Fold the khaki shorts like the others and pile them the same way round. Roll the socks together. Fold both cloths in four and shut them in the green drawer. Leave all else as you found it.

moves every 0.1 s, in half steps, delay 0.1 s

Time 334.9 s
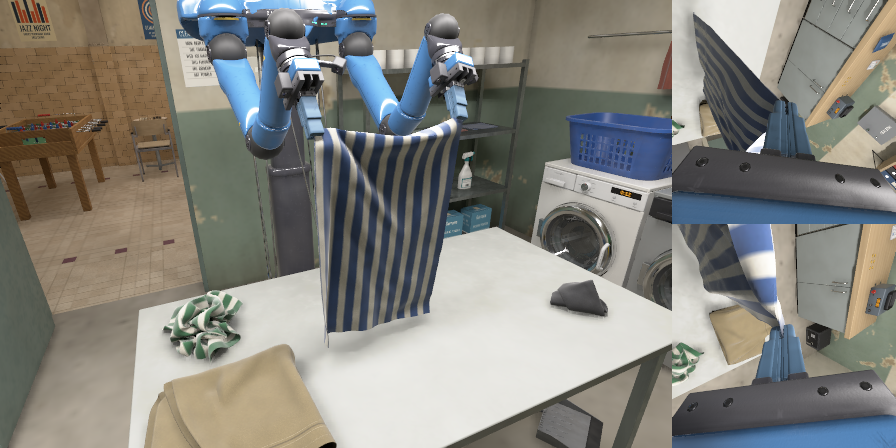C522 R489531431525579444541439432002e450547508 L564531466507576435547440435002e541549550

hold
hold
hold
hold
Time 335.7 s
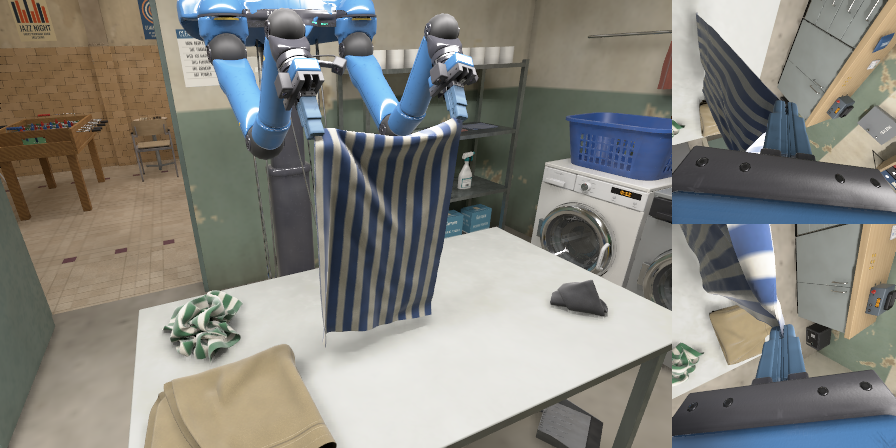C522 R489531431525579444541439432002e450547508 L564531466507576435547440435002e541549550

hold
hold
hold
R500500500 L500498500
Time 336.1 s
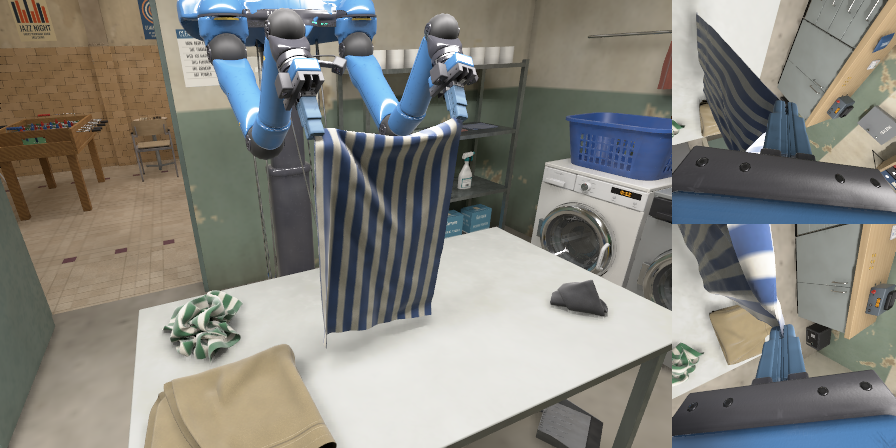C522 R489531431525579444541439432002e450547508 L564531466507576435547440435002e541549550

R500506502502502498500 L500496500
R500514502504504499500 L500492500
R500518502506504499500 L500490502
R500518502508504499500 L500490502
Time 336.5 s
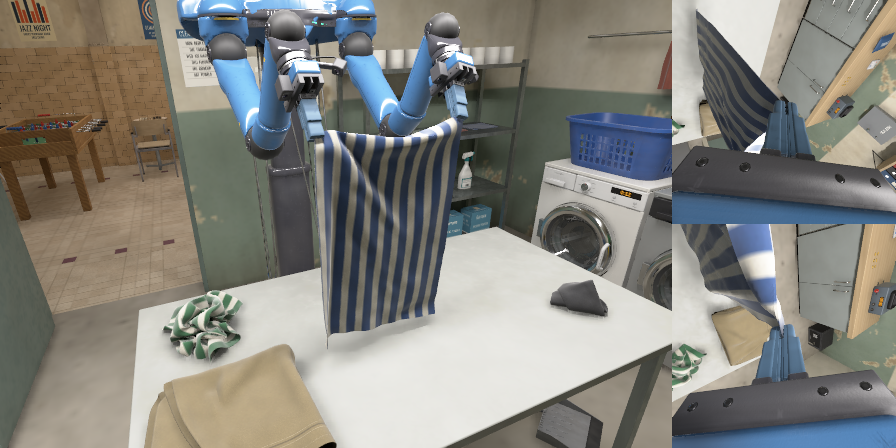C522 R489533431525580445540440431002e450547509 L564530466507576435547440435002e541548549

R498516502506506499500 L500492500
R498514502506506499500 L500492500
hold
R500500502
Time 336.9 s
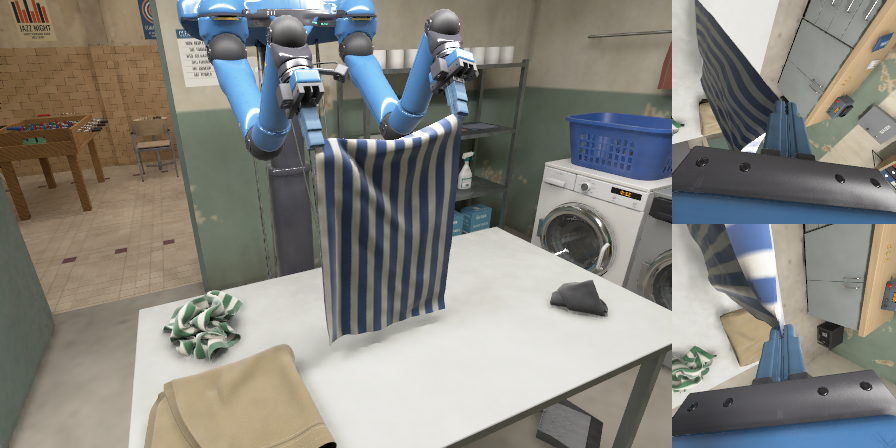C522 R489537431523583448537444426002e450547509 L564528466507576435547440435002e542547548

hold
hold
hold
hold
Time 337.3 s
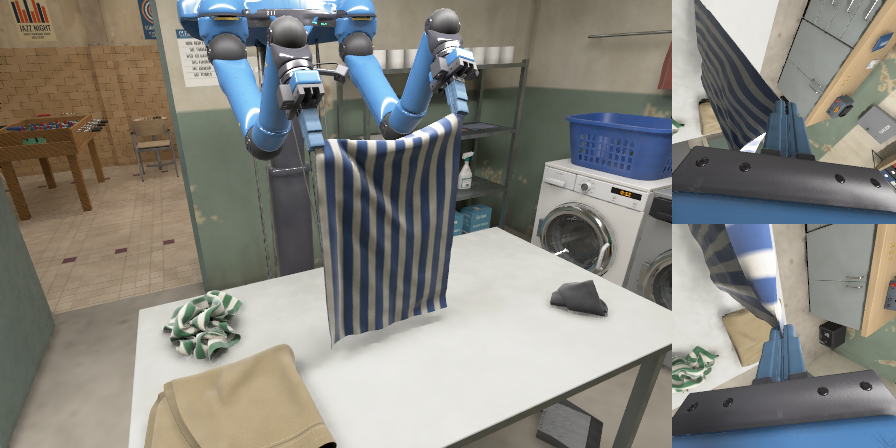C522 R489537432523583449536444426002e450547509 L564528466507576435547440435002e542547548

hold
hold
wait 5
R494514513498500500500 L493514515
R489530527 L487530528498500500500
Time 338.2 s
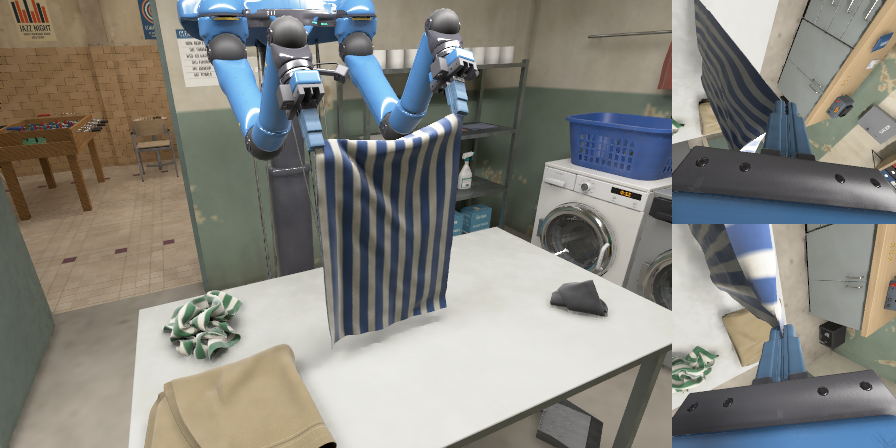C522 R489537432523583449536444426002e450547509 L564528466507576435547440435002e542547548

R485540538496500497500 L481540537
R482542542496500497500 L478544543498500500500
R482542542 L478546543
R482542542 L480544541
